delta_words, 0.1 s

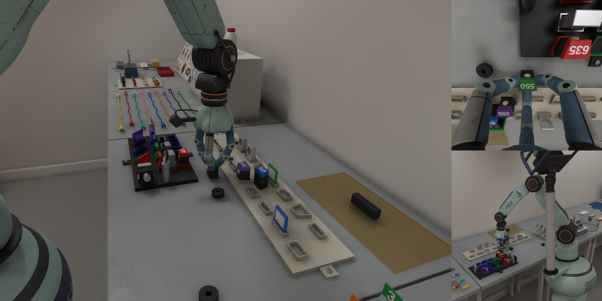R -21 347 656, 0 100 0, 19 0 98, 20, tips 0 -20 146, 18 11 146, -11 7 146. Base. Camera 393, 1 43 90, 100 -3 0

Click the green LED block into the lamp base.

R up 31 away 1 tipaway 0 close 15t500516492i480487488m518490488
